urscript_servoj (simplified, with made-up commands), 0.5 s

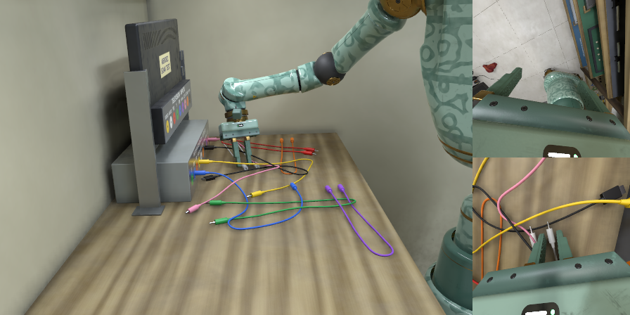R joints -20 44 46 63 104 -108 -75, 183 -647 799, 21 31 -93, 82 -57 -1, 22. L joints 29 -13 13 98 55 -164 58, 461 242 885, 0 0 -100, 0 -100 0, 110. Torso joints 372. Base. Camera 1176 181 1230, -72 -62 -31, -64 77 -5
right: servoj([-0.3423, 0.7736, 0.8091, 1.0934, 1.8122, -1.8776, -1.3072])
right: rq_move(205)
left: servoj([0.5027, -0.2261, 0.2189, 1.7166, 0.9605, -2.8574, 1.0144])
left: rq_move(0)
set_torso([0.372])
set_base([0.000, 0.000, 0.0000])

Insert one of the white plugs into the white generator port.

right: servoj([-0.3265, 0.7717, 0.7988, 1.0713, 1.7953, -1.8637, -1.3274])
left: servoj([0.5031, -0.2268, 0.2181, 1.7160, 0.9597, -2.8574, 1.0151])
set_base([0.000, 0.000, 0.0002])
